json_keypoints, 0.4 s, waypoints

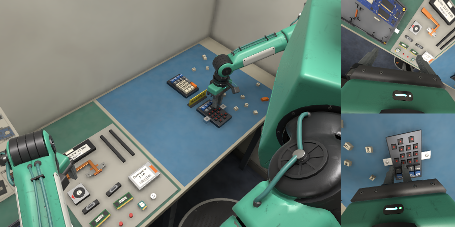R 297 -390 45, -8 4 -100, 41 91 0, 22. L 560 309 257, 0 0 -100, 0 -100 0, 110. Base. Camera 214 487 943, 21 -62 -76, -92 -39 6
{"right": {"points": [307.3, -395.1, 164.4, 289.0, -409.5, 44.8, 306.0, -371.4, 44.9]}, "left": {"points": [560.1, 309.6, 376.8, 559.8, 244.4, 256.9, 559.8, 374.4, 256.7]}, "base": [0.0, 0.0, 0.000]}

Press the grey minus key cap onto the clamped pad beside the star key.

{"right": {"points": [306.7, -395.5, 166.5, 288.4, -409.6, 47.0, 305.4, -371.7, 47.1]}, "left": {"points": [560.2, 309.1, 376.8, 560.0, 244.0, 256.9, 560.0, 374.0, 256.7]}, "base": [-0.1, -0.1, 0.000]}
